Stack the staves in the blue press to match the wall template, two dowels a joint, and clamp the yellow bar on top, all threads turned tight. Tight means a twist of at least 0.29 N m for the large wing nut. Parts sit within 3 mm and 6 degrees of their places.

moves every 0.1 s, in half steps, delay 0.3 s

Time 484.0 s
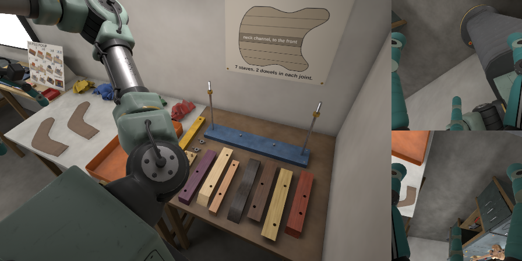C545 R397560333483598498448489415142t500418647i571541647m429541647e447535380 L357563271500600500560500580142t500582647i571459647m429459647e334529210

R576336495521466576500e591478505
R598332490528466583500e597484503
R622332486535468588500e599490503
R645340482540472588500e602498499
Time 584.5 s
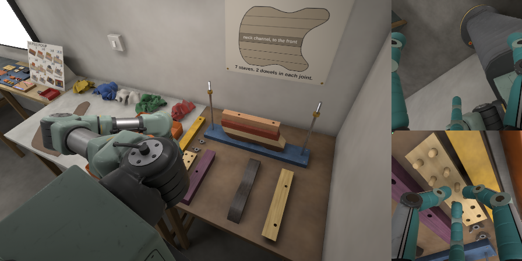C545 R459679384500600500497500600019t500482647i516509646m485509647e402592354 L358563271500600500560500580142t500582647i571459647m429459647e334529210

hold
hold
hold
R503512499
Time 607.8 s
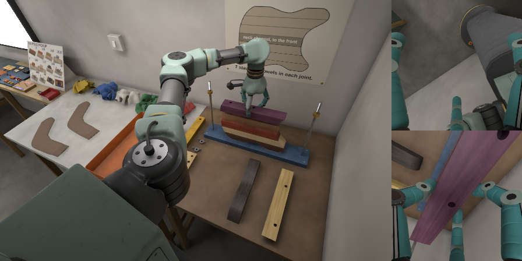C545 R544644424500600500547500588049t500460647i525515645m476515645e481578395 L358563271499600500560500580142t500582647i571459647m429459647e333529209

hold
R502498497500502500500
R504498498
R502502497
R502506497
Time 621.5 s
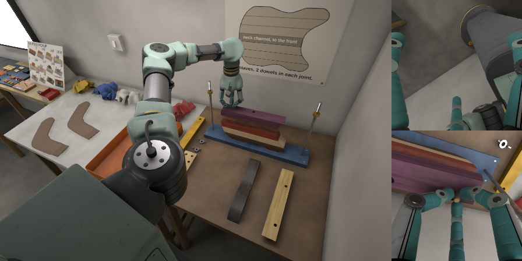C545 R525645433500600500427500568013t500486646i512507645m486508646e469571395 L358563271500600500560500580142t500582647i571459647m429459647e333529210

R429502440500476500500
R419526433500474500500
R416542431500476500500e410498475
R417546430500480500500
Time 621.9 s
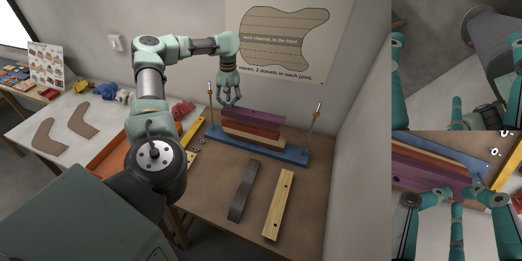C545 R519638429500600500422500563019t500482647i515508646m485509647e463564393 L358563271499600500560500580142t500582647i571459647m429459647e333529210

R417546430500486500500
R418546428500490500500
R418546428499494502500
R418544428499496502500m499500500
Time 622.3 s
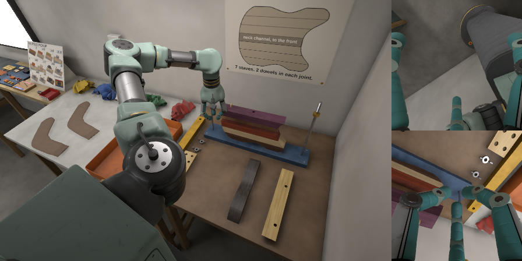C545 R503646416500600500414500551019t500482647i515508646m485509647e446563389 L358563271500600500560500580142t500582647i571459647m429459647e333529210

R417544430
R417544430e413532444
R415546428e417534437
R417546430e417536432
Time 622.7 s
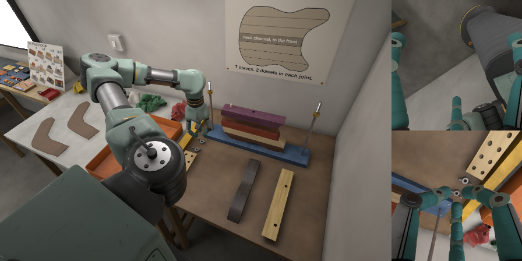C545 R487655403500600500412500547019t500482647i515508646m485509647e430567382 L358563271499600500560500580142t500582647i571459647m429459647e334529210

R417550430e420540424
R417542432
R421546434
R431544441
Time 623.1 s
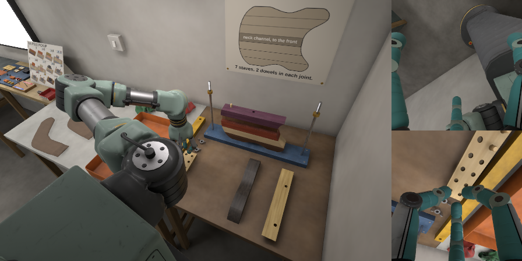C545 R472665390500600500412500547019t500482647i515508646m484509647e414574370 L358563271500600500560500580142t500582647i571459647m429459647e333529210

R453546459
R476546478
R495532492
hold
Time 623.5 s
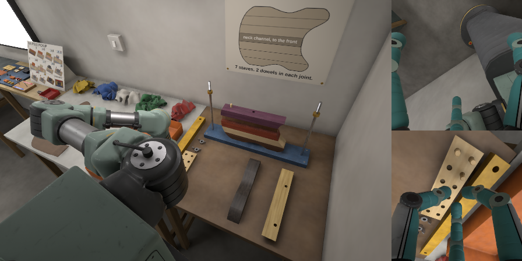C545 R457673378500600500412500547019t500482647i515509646m484509647e401582355 L358563271500600500560500580142t500582647i571459647m429459647e334529210

hold
hold
hold
hold
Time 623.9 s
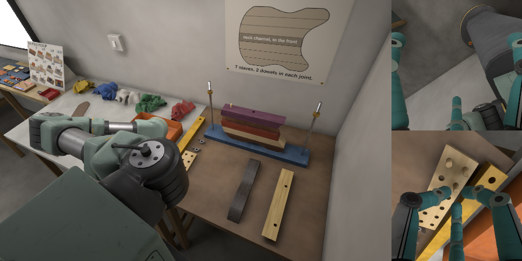C545 R455679376500600500412500547019t500482647i515509646m484509647e399588350 L358563271500600500560500580142t500582647i571459647m429459647e334529210

R501498498
hold
R502500501
hold
hold
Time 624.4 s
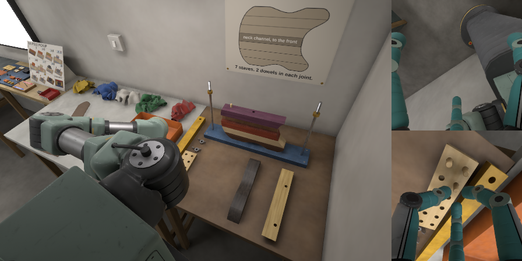C545 R455679376500600500412500547019t500482647i515509646m484509647e399588351 L358563271500600500560500580142t500582647i571459647m429459647e334529210

hold
R504512500
R504524500e503520499
R504532500e504524500
R503528499
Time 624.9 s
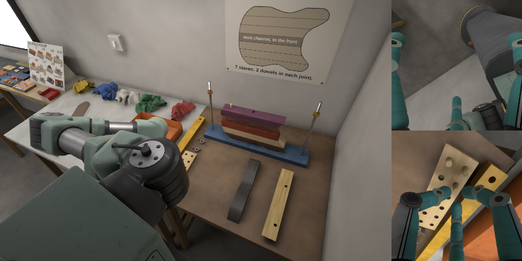C545 R455679377500600500412500547019t500482647i515509646m484509647e399588351 L358563271500600500560500580142t500582647i571459647m429459647e334529210

R503520499500500500500
Rt500505500i497498500m504498500
R501502498t500506500i496498500m505498500
R501500498t500506500i496498500m505498500
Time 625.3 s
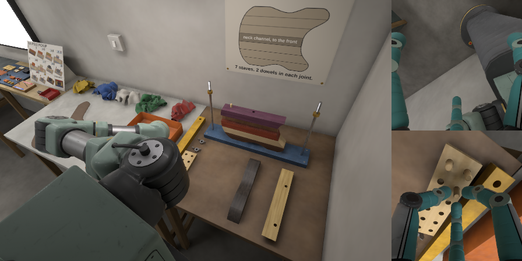C545 R455684377500600500412500547019t500482647i515509646m484509647e400592351 L358563271500600500560500580142t500582647i571459647m429459647e334529210

Rt500506500i496498500m505497500
Rt500506500i496498500m505497500
Rt500501499i498499500m501499499
Rt500505496i494496496m507496495
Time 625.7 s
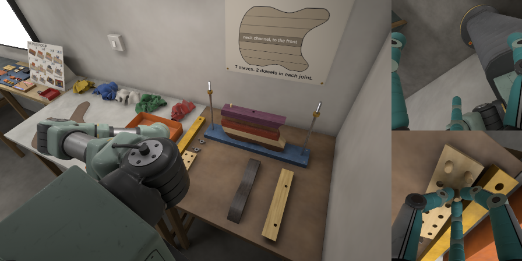C545 R455686377500600500412500547010t500488647i512507647m488507647e400593351 L358563271500600500560500580142t500582647i571459647m429459647e333529210

Rt500510494i488492492m513492491
Rt500514493i484490489m517490489
R503484499t500513493i484492490
R503458499
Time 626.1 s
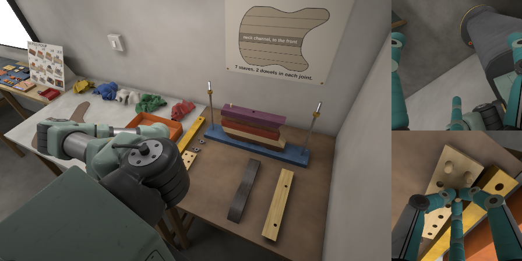C545 R455686377500600500412500547006t500490647i510506647m490506647e400593351 L358563271500600500560500580142t500582647i571459647m429459647e334529210

R517434503
R544424509
R576430514e544448570
R599442519e567458589
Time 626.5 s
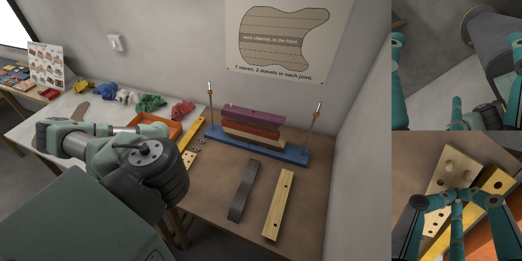C545 R455683377500600500412500547004t500491646i510505646m491506646e400591351 L358563271500600500560500580142t500582647i571459647m429459647e334529210

R610452524e579464593
R615458524e588470590
R615458524e592470583
R613456523e594468572
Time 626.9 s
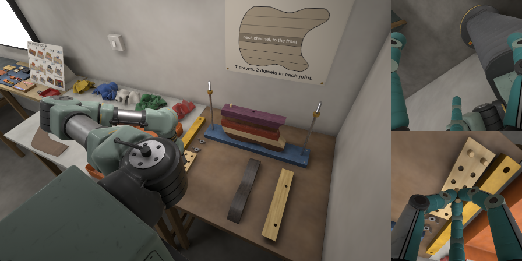C545 R467670379500600500412500547004t500491646i509505646m491506646e407581362 L357563270500600500560500580142t500582647i571459647m429459647e333529210

R611456522e595468563
R611458522e597468556
R613456523
R611454526
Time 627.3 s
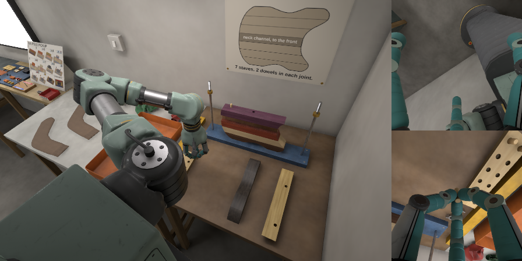C545 R488662384499600500412500547004t500491646i509505646m491506646e425575379 L358563271500600500560500580142t500582647i571459647m429459647e333529210

R608454534
R602454544
R597452553
R589452562
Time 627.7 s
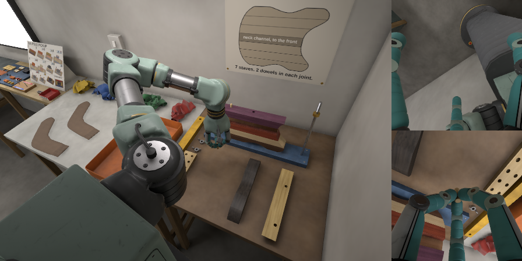C545 R509655389499600500412499547004t500491646i509505646m491506646e445569389 L358563271500600500560500580142t500582647i571459647m429459647e333529210

R582452569
R576452578501500498500
R572452582
R567454582
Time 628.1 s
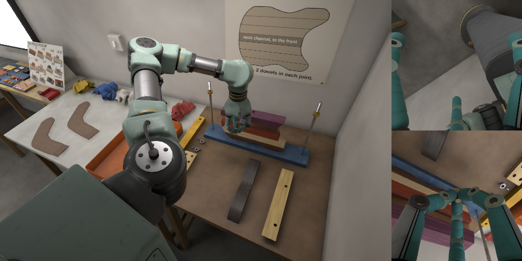C545 R527646399499600500412500547004t500491646i509505646m491506646e462565393 L358563271500600500560500580142t500582647i571459647m429459647e333529210

R556468570
R540492549
R522508525
R508508510t500511494i483492489
